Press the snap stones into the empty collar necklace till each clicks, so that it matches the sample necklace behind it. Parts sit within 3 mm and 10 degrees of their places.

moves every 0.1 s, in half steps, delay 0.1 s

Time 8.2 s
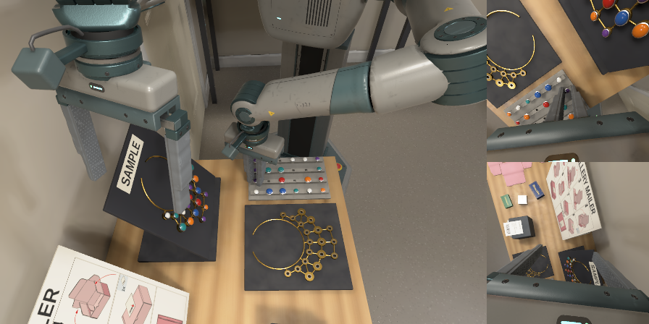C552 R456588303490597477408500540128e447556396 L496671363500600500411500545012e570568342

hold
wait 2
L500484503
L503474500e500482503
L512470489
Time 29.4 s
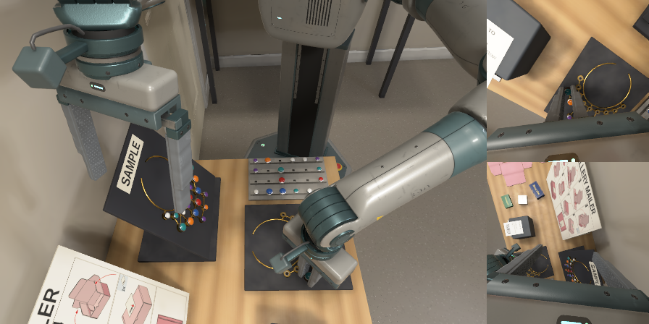C552 R457588303490597477408500540128e447556396 L522671300500600500435500576017e593575339

hold
hold
L500508503
L500500503
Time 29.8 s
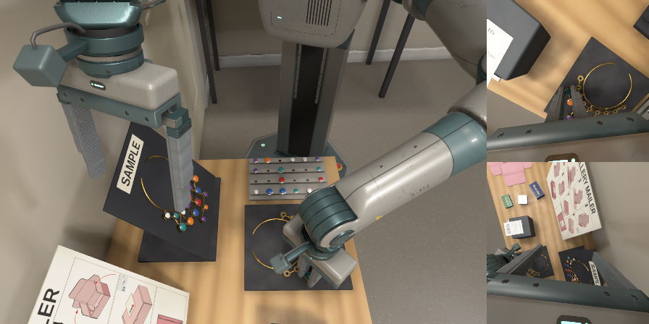C552 R457588303490597477408500540128e447556396 L522672300500600499435500576017e593576339

hold
L500498503
hold
hold
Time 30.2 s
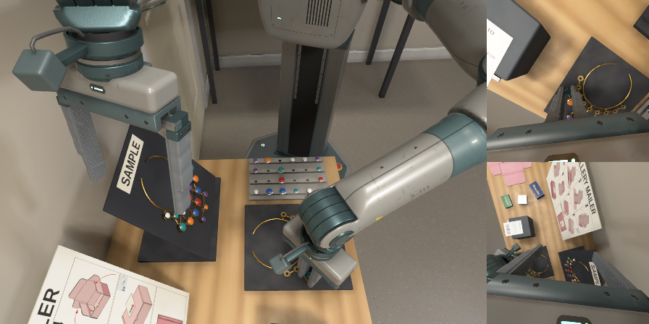C552 R457588303490597477408500540128e447556396 L522672300500600500435500576017e593575339

hold
L500498503501500498510
L500498503501500498505
hold
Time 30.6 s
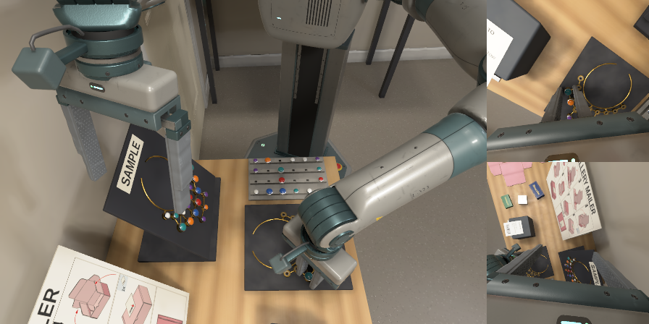C552 R457588303490597477408500540128e447555396 L522672300500600500435500576027e593575339

hold
hold
L497486503
L498476506
L494472521
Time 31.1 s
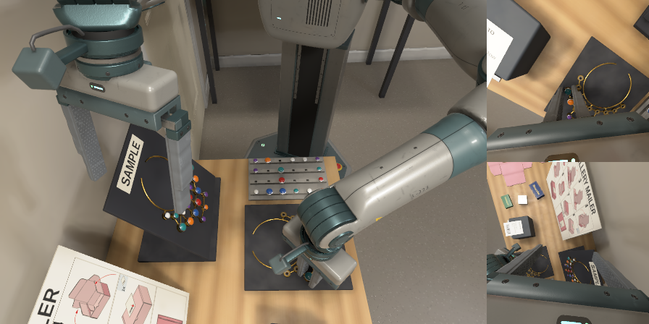C552 R457588303490597477408500540128e447555396 L522671300500600500435500576022e593575339

L487476541e500478503
L476482568
L470484589500500500503
L465490608
